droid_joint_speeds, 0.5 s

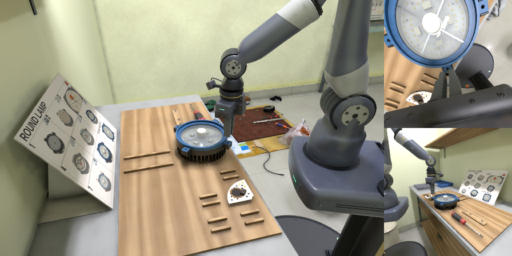R joints -2 18 112 0 50 -155, 385 10 110, 0 -1 -100, -40 -92 0, 8. Torso joints 501. Camera 384 696 545, 15 -84 -52, -99 -16 -2

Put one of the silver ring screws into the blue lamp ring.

[-0.01, 0.00, 0.03, 0.01, -0.03, 0.00, 1.00, 0.000]
